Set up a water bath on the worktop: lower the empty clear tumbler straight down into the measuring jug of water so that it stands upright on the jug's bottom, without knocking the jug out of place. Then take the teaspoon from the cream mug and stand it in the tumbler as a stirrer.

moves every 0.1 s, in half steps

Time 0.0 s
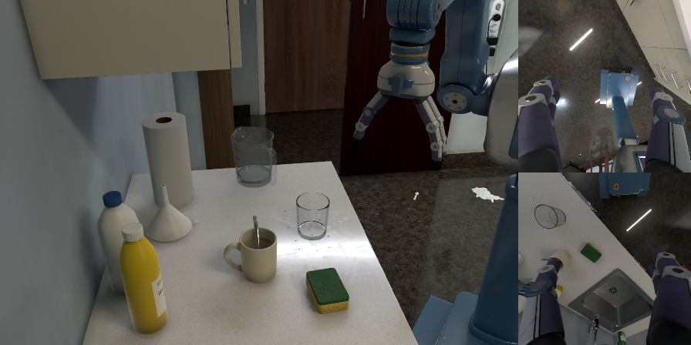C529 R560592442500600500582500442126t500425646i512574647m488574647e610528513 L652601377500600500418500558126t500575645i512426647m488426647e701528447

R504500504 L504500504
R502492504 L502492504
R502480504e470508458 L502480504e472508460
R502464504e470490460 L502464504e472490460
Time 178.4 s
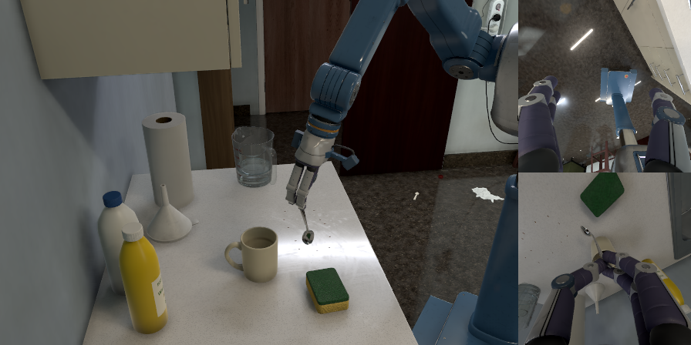C529 R516625446473596495458484411000t500495644i512505646m488502645e578525508 L652579377500600500418500558126t500575645i512426647m488426647e702506447

hold
hold
hold
hold
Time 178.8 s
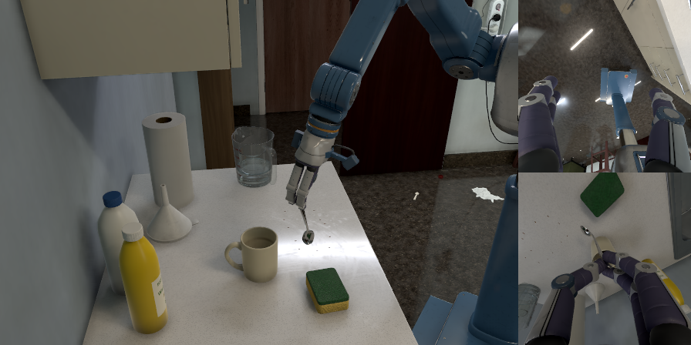C529 R516625446473596495458484411000t500495644i512505646m488502645e578525508 L652579377500600500418500558126t500575645i512426647m488426647e702506447

hold
hold
hold
hold
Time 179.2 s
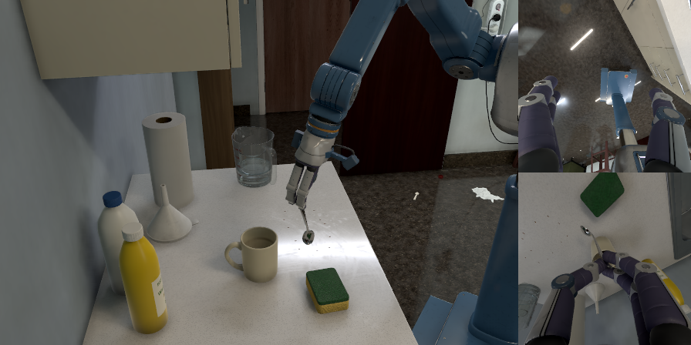C529 R516625446473596495458484411000t500495644i512505646m488502645e578525508 L652579377500600500418500558126t500575645i512426647m488426647e702506447

hold
hold
hold
hold
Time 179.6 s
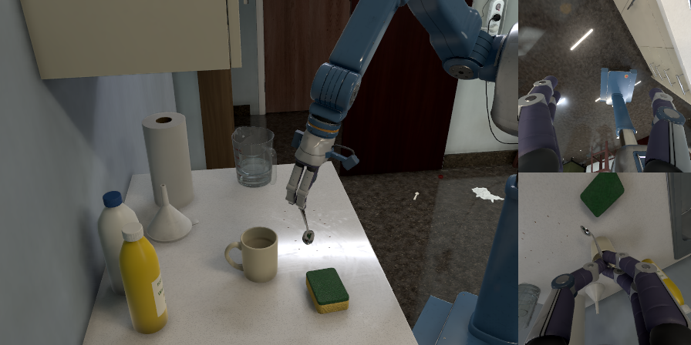C529 R516625446473596495458484411000t500495644i512505646m488502645e578525508 L652579377500600500418500558126t500575645i512426647m488426647e702506447

hold
hold
hold
hold
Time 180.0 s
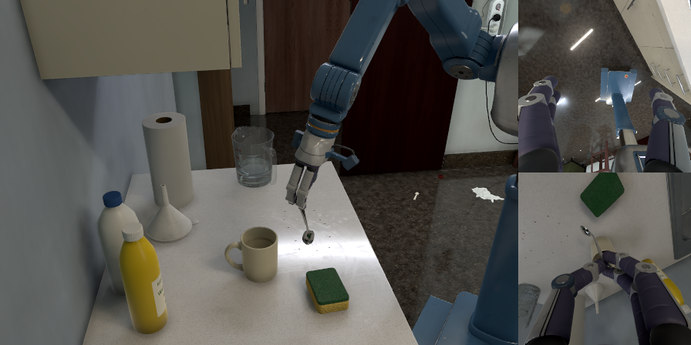C529 R516625446473596495458484411000t500495644i512505646m488502645e578525508 L652579377500600500418500558126t500575645i512426647m488426647e702506447

hold
hold
hold
hold
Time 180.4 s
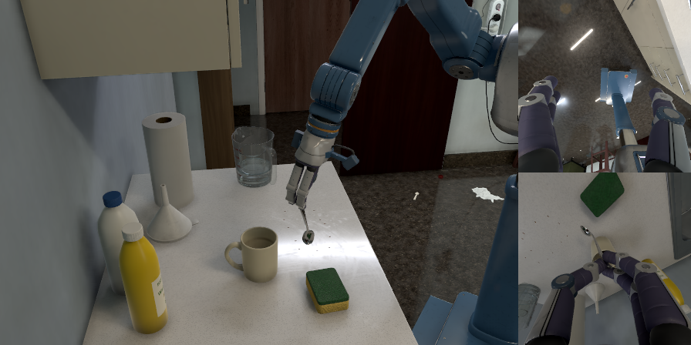C529 R516625446473596495458484411000t500495644i512505646m488502645e578525508 L652579377500600500418500558126t500575645i512426647m488426647e702506447

hold
hold
hold
hold
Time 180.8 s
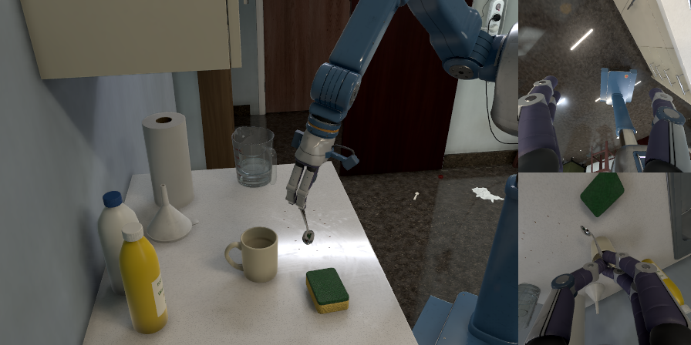C529 R516625446473596495458484411000t500495644i512505646m488502645e578525508 L652579377500600500418500558126t500575645i512426647m488426647e702506447

hold
hold
hold
hold
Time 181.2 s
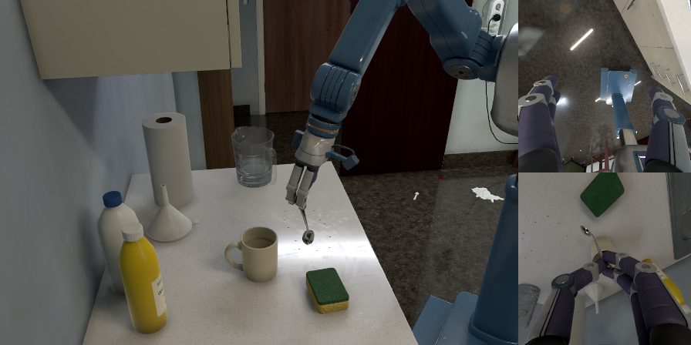C529 R516625446473596495458484411000t500495644i512505646m488502645e578525508 L652579377500600500418500558126t500575645i512426647m488426647e702506447

hold
hold
hold
hold
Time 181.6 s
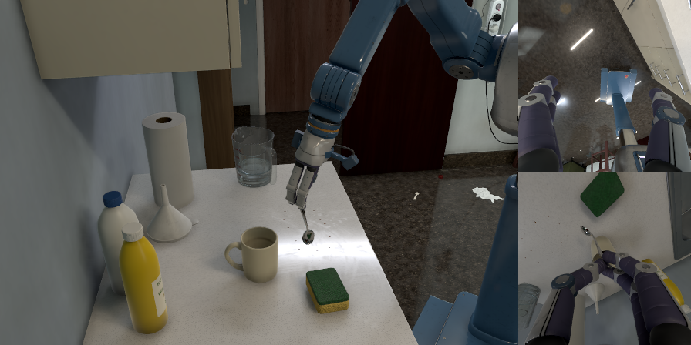C529 R516625446473596495458484411000t500495644i512505646m488502645e578525508 L652579377500600500418500558126t500575645i512426647m488426647e702506447

hold
hold
hold
hold
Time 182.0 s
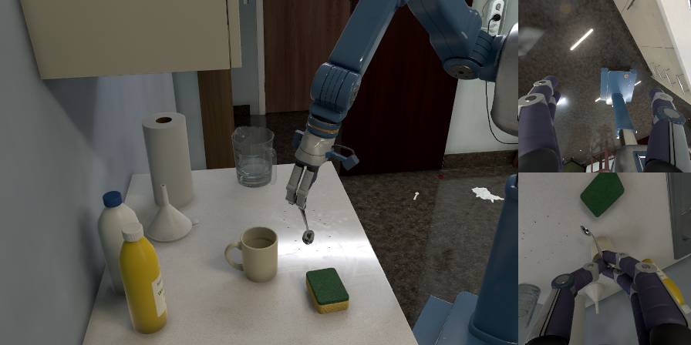C529 R516625446473596495458484411000t500495644i512505646m488502645e578525508 L652579377500600500418500558126t500575645i512426647m488426647e702506447

hold
hold
hold
hold
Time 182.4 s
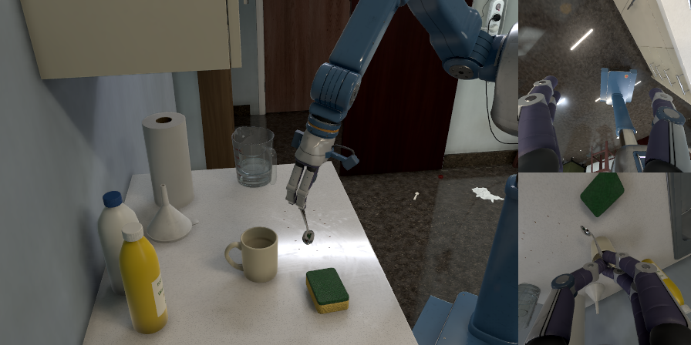C529 R516625446473596495458484411000t500495644i512505646m488502645e578525508 L652579377500600500418500558126t500575645i512426647m488426647e702506447

hold
hold
hold
hold
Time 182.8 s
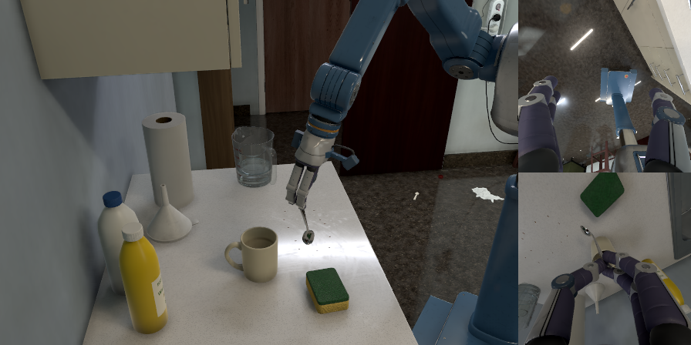C529 R516625446473596495458484411000t500495644i512505646m488502645e578525508 L652579377500600500418500558126t500575645i512426647m488426647e702506447

hold
hold
hold
hold
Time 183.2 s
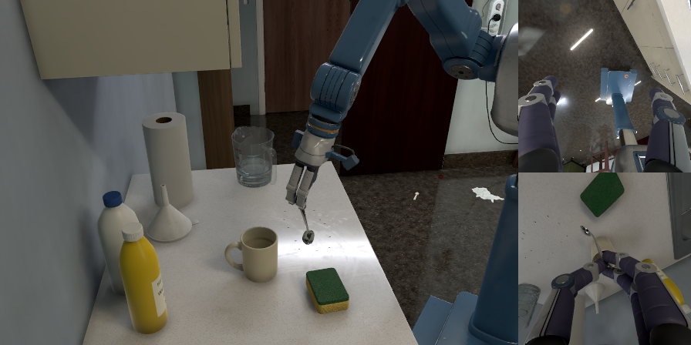C529 R516625446473596495458484411000t500495644i512505646m488502645e578525508 L652579377500600500418500558126t500575645i512426647m488426647e702506447

hold
hold
hold
hold
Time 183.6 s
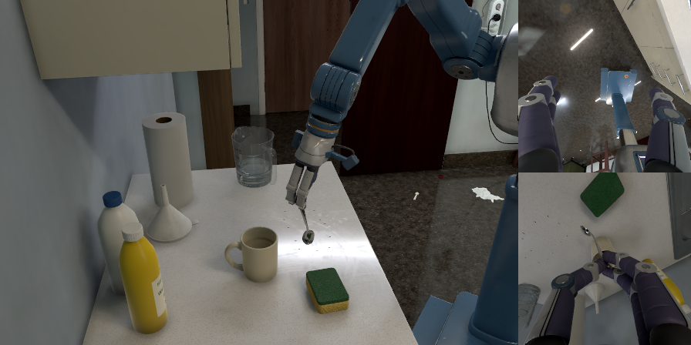C529 R516625446473596495458484411000t500495644i512505646m488502645e578525508 L652579377500600500418500558126t500575645i512426647m488426647e702506447

hold
R502496512502502502500
R500494516502504502500
R498490522502508504500
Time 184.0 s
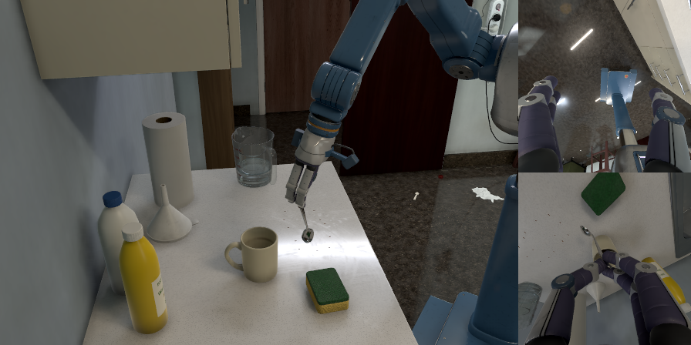C529 R516625447473596496457484411000t500495644i512505646m488502645e578525508 L652579377500600500418500558126t500575645i512426647m488426647e702506447

R496486530504512504500
R492482540506516506500
R490478548508518508500
R488476556510520510500
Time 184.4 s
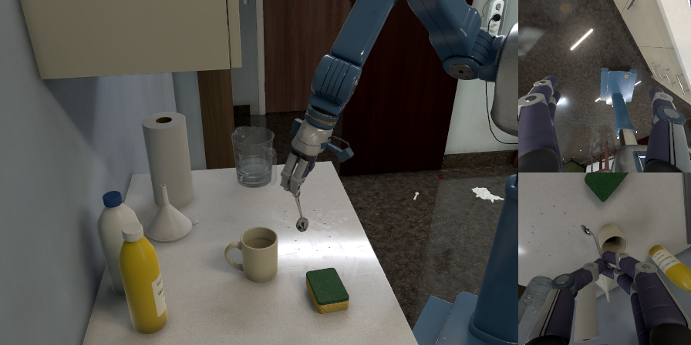C529 R514622453469595502449485415000t500495644i512505646m488502645e578523512 L652579377500600500418500558126t500575645i512426647m488426647e702506447

R488472562510524512500
R486472564510526512500
R488472562510526510500
R486474562512526510500
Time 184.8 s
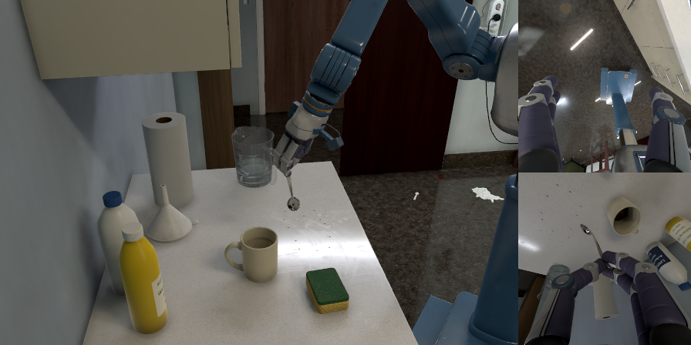C529 R511616466463592515435487425000t500495644i512505646m488502645e578521517 L652579377500600500418500558126t500575645i512426647m488426647e702506447

R486472562512524512500
R486474562512524512500
R486474564510526510500
R486476564510526510500
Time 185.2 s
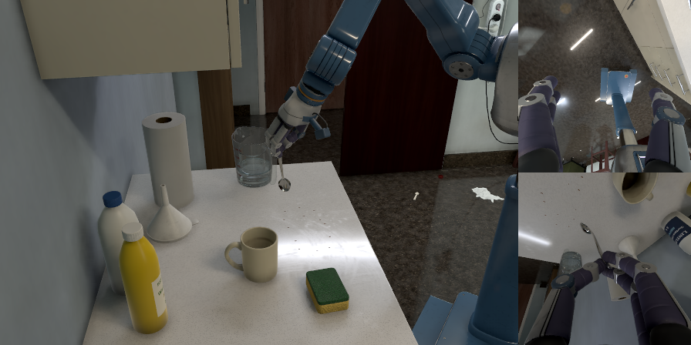C529 R507611478460587528424486436000t500495644i512505646m488502645e577520523 L652579377500600500418500558126t500575645i512426647m488426647e702506447

R486476566510524512500
R486480566512524512500
R486482566512526510500
R484484568512526510500
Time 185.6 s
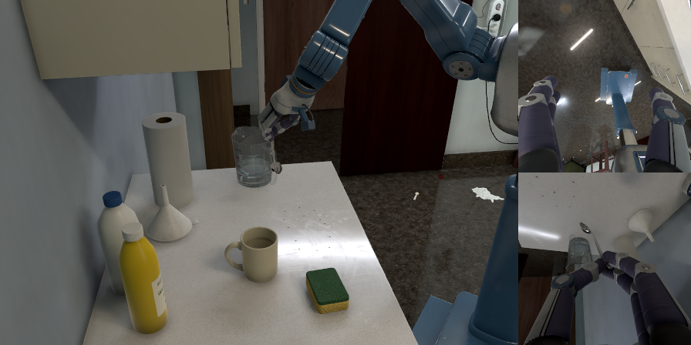C529 R504607490460582541415484449000t500495644i512505646m488502645e574521528 L652579377500600500418500558126t500575645i512426647m488426647e702506447

R484486568510526510500
R484488570510526512500
R484490572512524512500
R484492572512524510500
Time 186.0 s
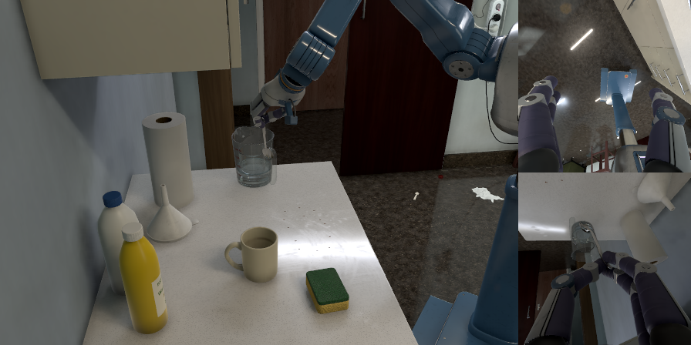C529 R500605503462575553409480463000t500495644i512505646m488502645e570524534 L652579377500600500418500558126t500575645i512426647m488426647e702506447

R484494572510526510500
R484496574510526510500
R484496574512524510500
R486496574512524510500
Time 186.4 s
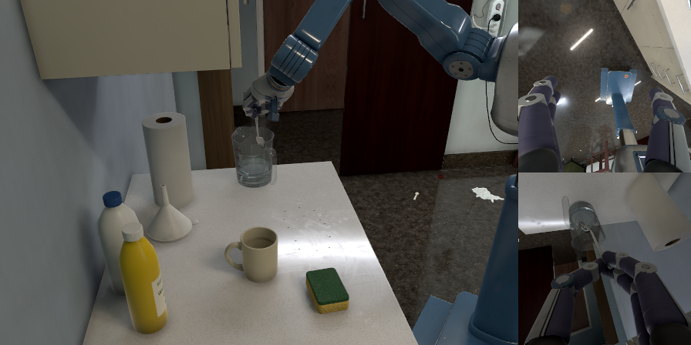C529 R496605515466570563406477476000t500495644i512505646m488502645e566529540 L652579377500600500418500558126t500575645i512426647m488426647e702506447

R486496574512526510500
R486494574512526510500
R486494574510524510500
R486496570510522510500
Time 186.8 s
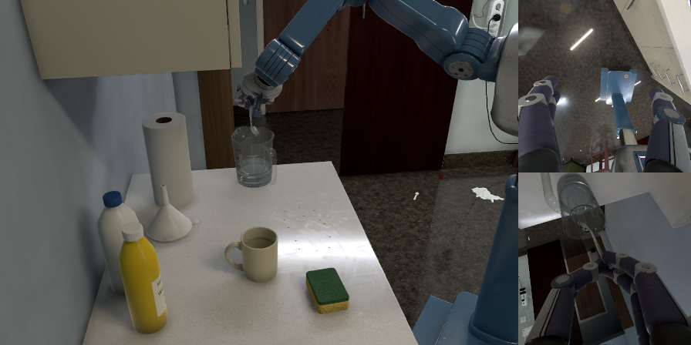C529 R492604529473563573405471490000t500495644i512505646m488502645e562535545 L652579377500600500418500558126t500575645i512426647m488426647e702506447

R488496566510522510500
R492494554508518508500
R496494544506514506500
R500494532
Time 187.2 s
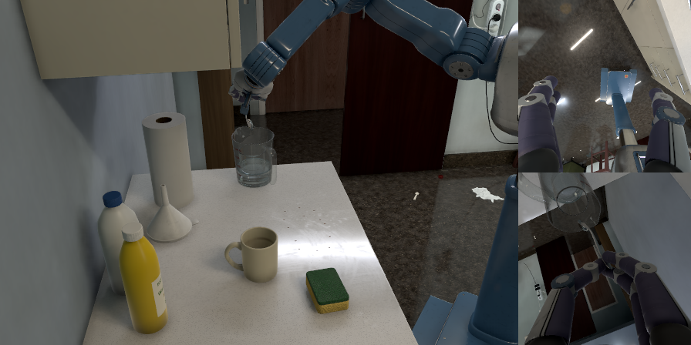C529 R489604539480558579406465501000t500495644i512505646m488502645e559539548 L652579377500600500418500558126t500575645i512426647m488426647e702506447

R504496524504506502500
R506494518
hold
hold
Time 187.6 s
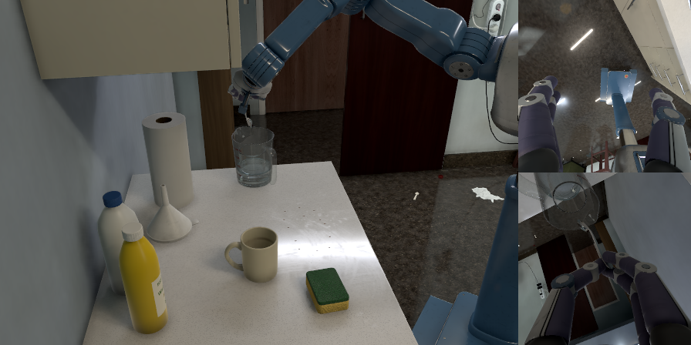C529 R489604540480556580407464502000t500495644i512505646m488502645e559540548 L652579377500600500418500558126t500575645i512426647m488426647e702506447

hold
hold
hold
R508496510
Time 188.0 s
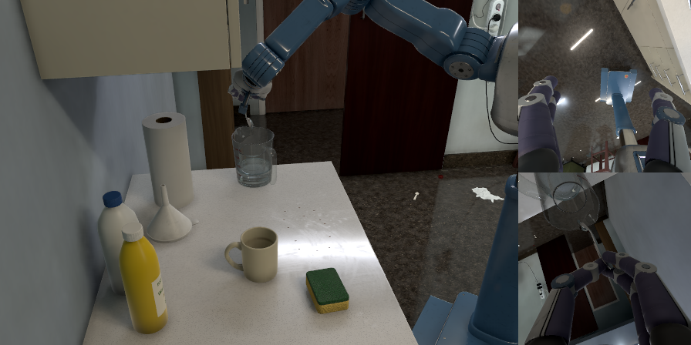C529 R489604540480556580407464502000t500495644i512505646m488502645e559540548 L652579377500600500418500558126t500575645i512426647m488426647e702506447

R508496508
hold
hold
R506496512
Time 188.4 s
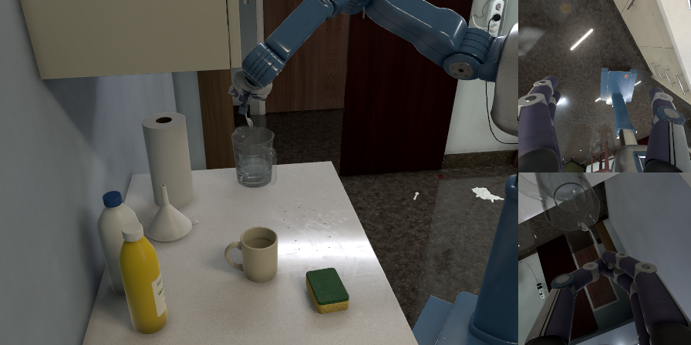C529 R489604540480556580407464502000t500495644i512505646m488502645e559540548 L652579377500600500418500558126t500575645i512426647m488426647e702506447

hold
hold
hold
hold
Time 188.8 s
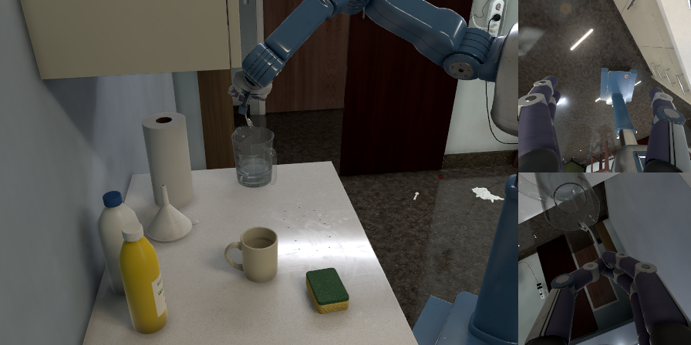C529 R489604540480556580407464502000t500495644i512505646m488502645e559540548 L652579377500600500418500558126t500575645i512426647m488426647e702506447

hold
hold
hold
hold
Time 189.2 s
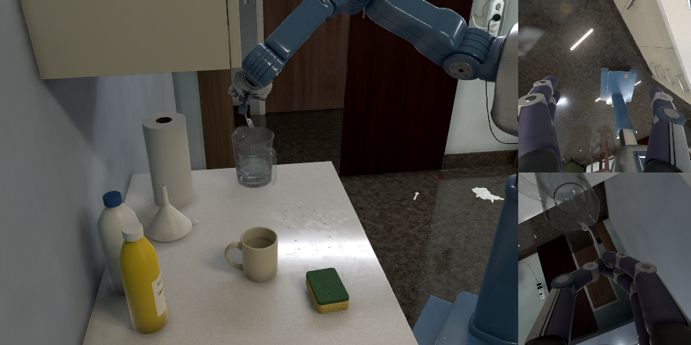C529 R489604540480556580407464502000t500495644i512505646m488502645e559540548 L652579377500600500418500558126t500575645i512426647m488426647e702506447

hold
hold
hold
hold
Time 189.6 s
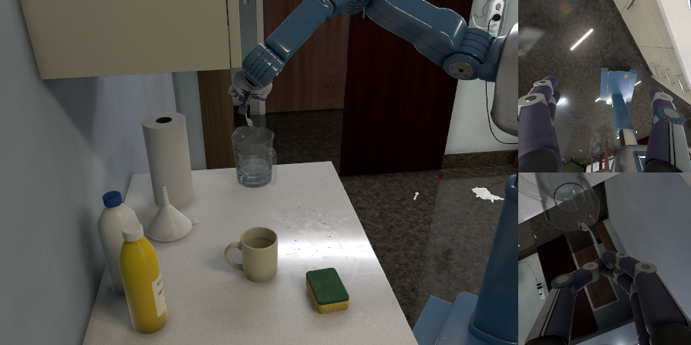C529 R489604540480556580407464502000t500495644i512505646m488502645e559540548 L652579377500600500418500558126t500575645i512426647m488426647e702506447

hold
hold
hold
hold
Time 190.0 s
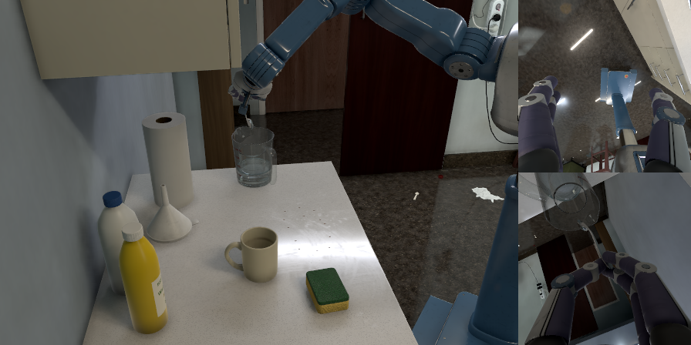C529 R489604540480556580407464502000t500495644i512505646m488502645e559540548 L652579377500600500418500558126t500575645i512426647m488426647e702506447

hold
hold
hold
hold
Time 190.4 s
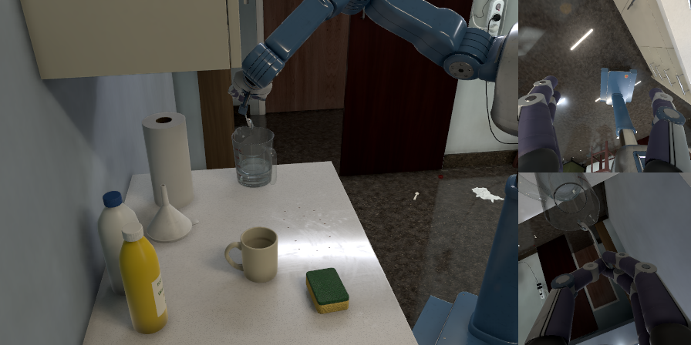C529 R489604540480556580407464502000t500495644i512505646m488502645e559540548 L652579377500600500418500558126t500575645i512426647m488426647e702506447

hold
hold
hold
hold
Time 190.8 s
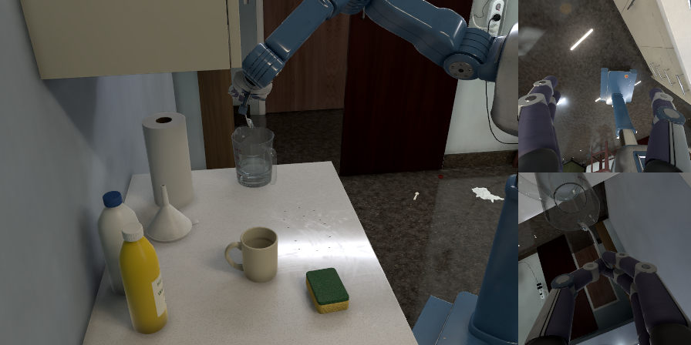C529 R489604540480556580407464502000t500495644i512505646m488502645e559540548 L652579377500600500418500558126t500575645i512426647m488426647e702506447

hold
hold
hold
hold
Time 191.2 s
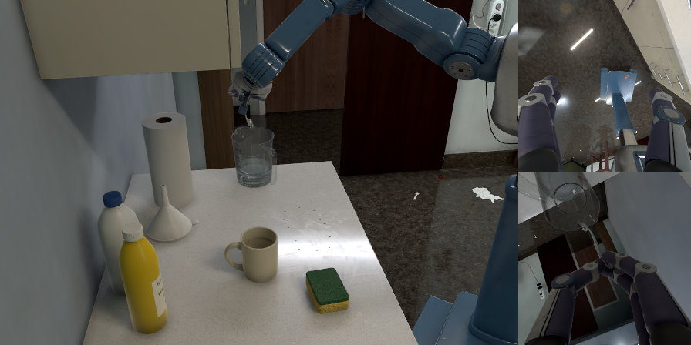C529 R489604540480556580407464502000t500495644i512505646m488502645e559540548 L652579377500600500418500558126t500575645i512426647m488426647e702506447

hold
hold
hold
hold
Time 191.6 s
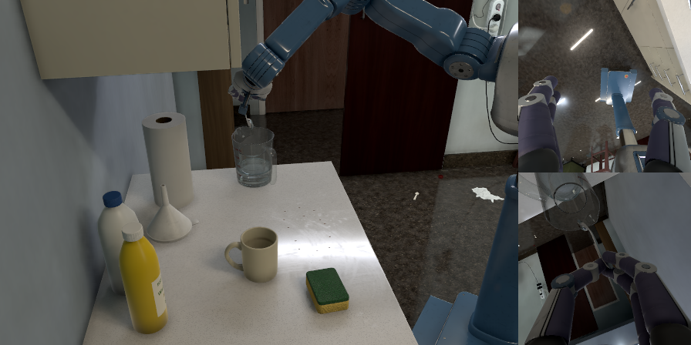C529 R489604540480556580407464502000t500495644i512505646m488502645e559540548 L652579377500600500418500558126t500575645i512426647m488426647e702506447

hold
hold
R508500514
R508506518498502500500
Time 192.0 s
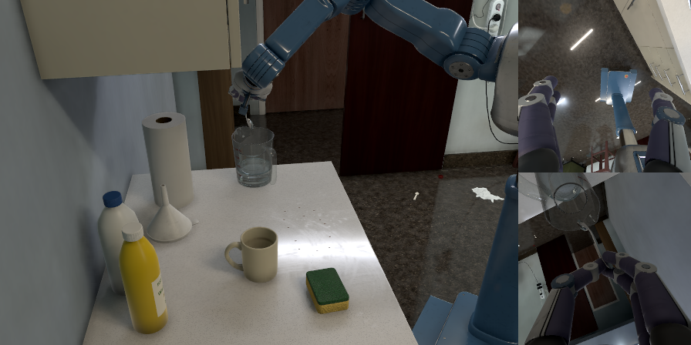C529 R489605540480556580407464502000t500495644i512505646m488502645e559540548 L652579377500600500418500558126t500575645i512426647m488426647e702506447

R508514524496504500500
R510524528492504500500
R510534534490504500500
R510538536488504498500
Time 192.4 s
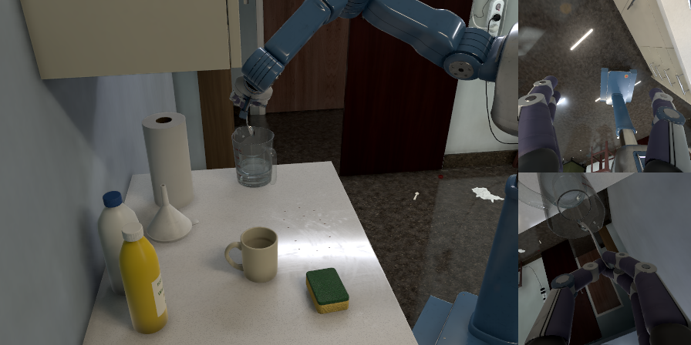C529 R489610542481561577407464505000t500495644i512505646m488502645e558543553 L652579377500600500418500558126t500575645i512426647m488426647e702506447

R508540538488504498500
R508538534488502498500
R510540534486500498500
R510542534486500496500
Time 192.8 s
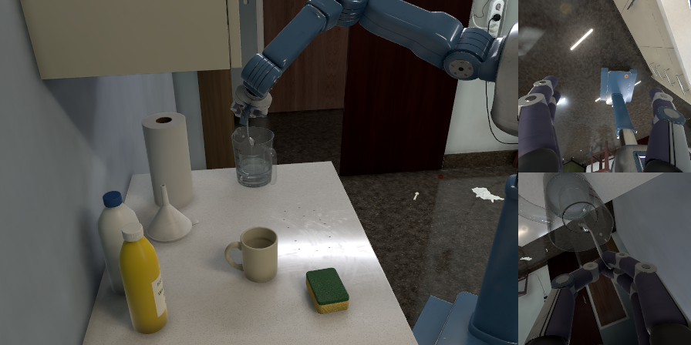C529 R490621547483569570406466510000t500495644i512505646m488502645e557550562 L652579377500600500418500558126t500575645i512426647m488426647e702506447

R510544536486500496500
R510544536488502496500
R510542534488502498500
R510538532490500498500
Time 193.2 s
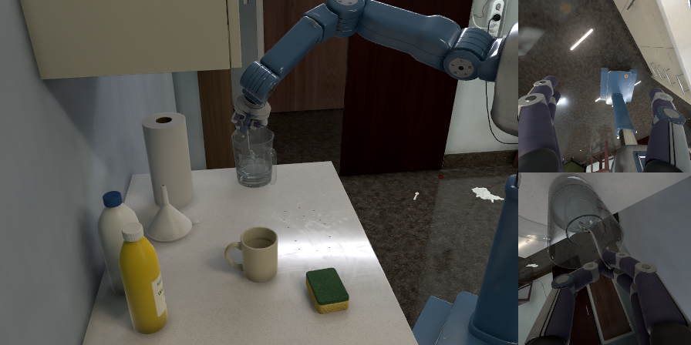C529 R489632550485576564406469514000t500495644i512505646m488502645e557558569 L652579377500600500418500558126t500575645i512426647m488426647e702506447

R512532530492500498500
R514524528494500498500
R514516524
R514512522
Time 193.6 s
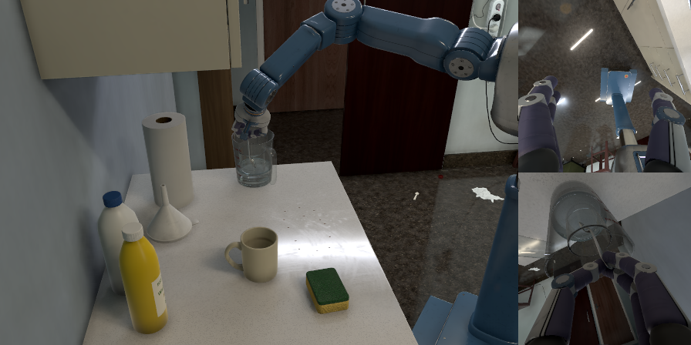C529 R489638552485578561405471514000t500495644i512505646m488502645e557564572 L652579377500600500418500558126t500575645i512426647m488426647e702506447

R514506520500500500500
R514502520
hold
R512494520
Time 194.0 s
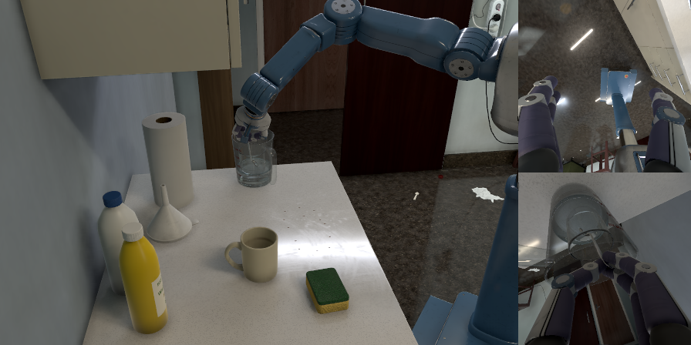C529 R489640552485578561405471514000t500495644i512505646m488502645e556564572 L652579377500600500418500558126t500575645i512426647m488426647e702506447

Rt500506498i500491496
hold
hold
hold
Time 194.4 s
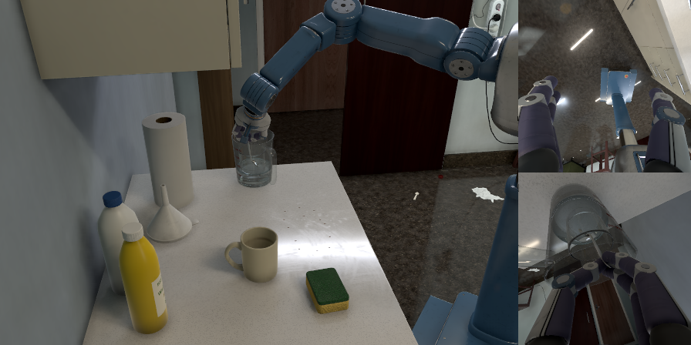C529 R489640551485578561405471514000t500495645i512505646m488502646e556564571 L652579377500600500418500558126t500575645i512426647m488426647e702506447

hold
hold
hold
hold
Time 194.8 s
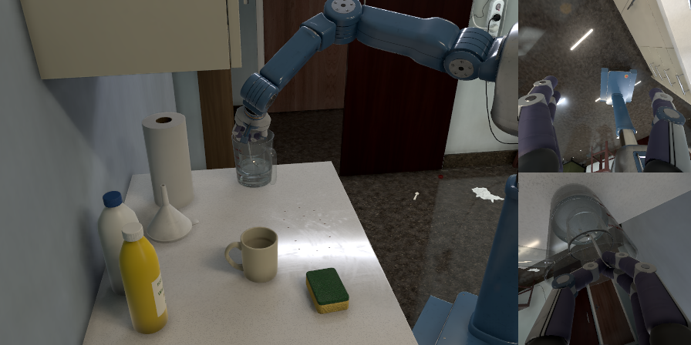C529 R489640551485578561405471514000t500495645i512505646m488502646e556564571 L652579377500600500418500558126t500575645i512426647m488426647e702506447

hold
hold
hold
hold
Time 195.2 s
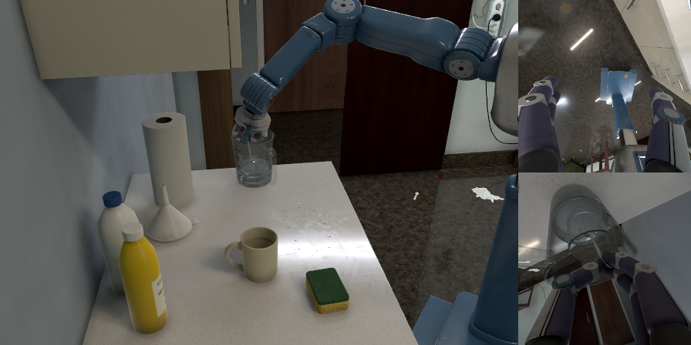C529 R489640551485578561405471514000t500495645i512505646m488502646e556564571 L652579377500600500418500558126t500575645i512426647m488426647e702506447

hold
hold
hold
hold
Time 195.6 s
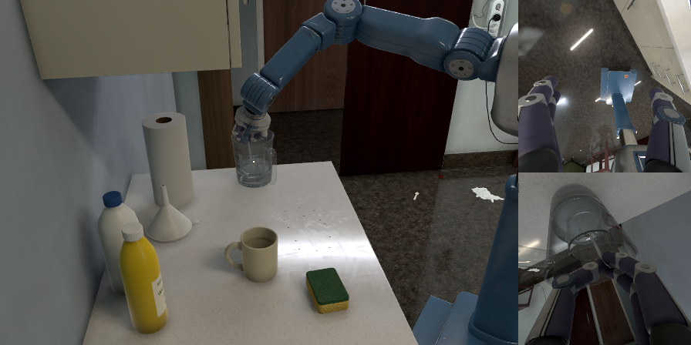C529 R489640551485578561405471514000t500495645i512505646m488502646e556564571 L652579377500600500418500558126t500575645i512426647m488426647e702506447

hold
Rt500507497m500494497
hold
hold
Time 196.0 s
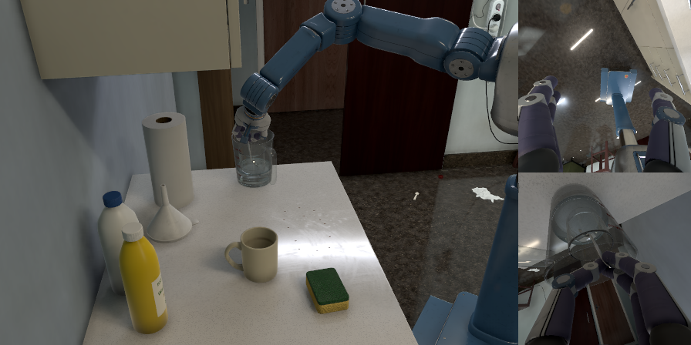C529 R489640551485578561405471514000t500495645i512505646m488502645e556564571 L652579377500600500418500558126t500575645i512426647m488426647e702506447

hold
hold
hold
hold
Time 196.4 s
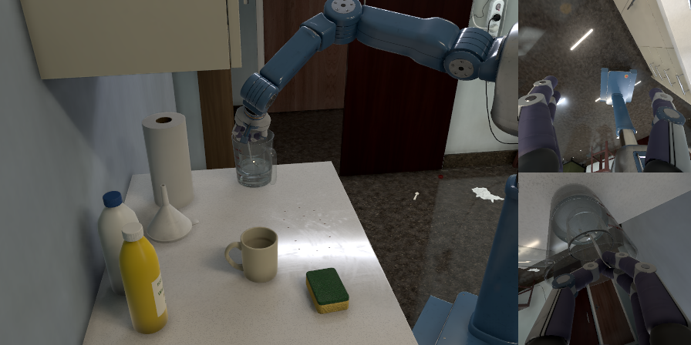C529 R489640551485578561405471514000t500495645i512505646m488502645e556564571 L652579377500600500418500558126t500575645i512426647m488426647e702506447

hold
hold
hold
hold
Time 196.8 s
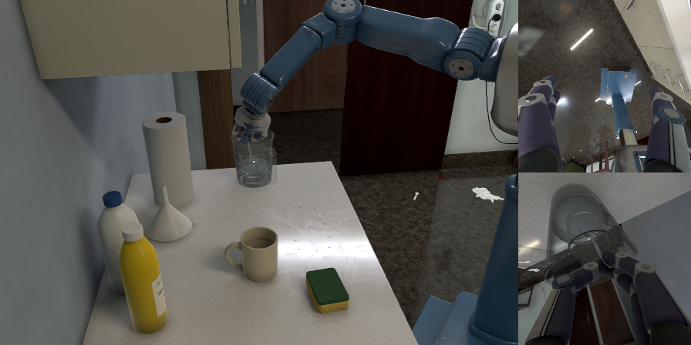C529 R489640551485578561405471514000t500495645i512505646m488502645e556564571 L652579377500600500418500558126t500575645i512426647m488426647e702506447

hold
hold
hold
hold
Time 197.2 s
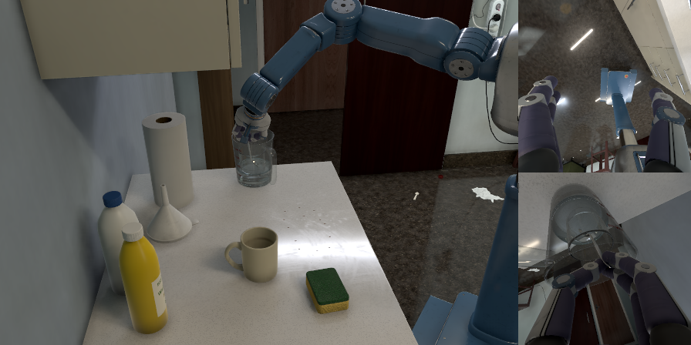C529 R489640551485578561405471514000t500495645i512505646m488502645e556564571 L652579377500600500418500558126t500575645i512426647m488426647e702506447

hold
hold
hold
hold
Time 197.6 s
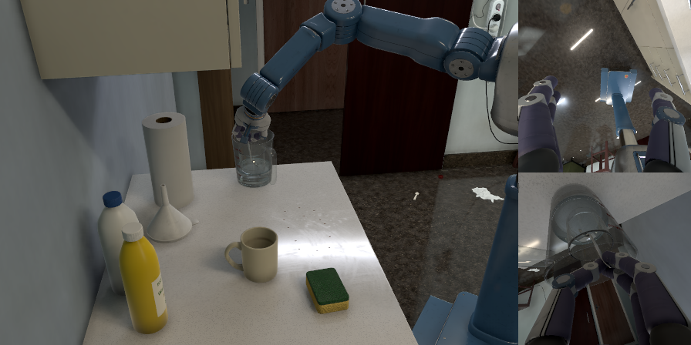C529 R489640551485578561405471514000t500495645i512505646m488502645e556564571 L652579377500600500418500558126t500575645i512426647m488426647e702506447

Rt500506497i500494497m500496498
Rt500502499i500498499m500498499
Rt500499500i500501500m500501500
Rt500497500i500503500m500503500
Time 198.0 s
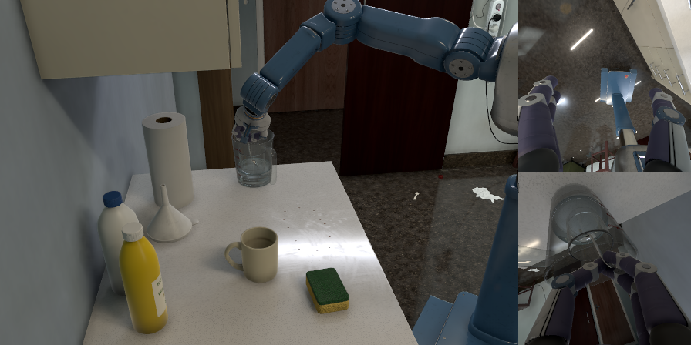C529 R489640551485578561405471514000t500494645i512506646m488503646e556564571 L652579377500600500418500558126t500575645i512426647m488426647e702506447

Rt500495500i500505500m500505500
Rt500489501i500510500m500510501
Rt500490501m500510501
Rt500494501i500505501
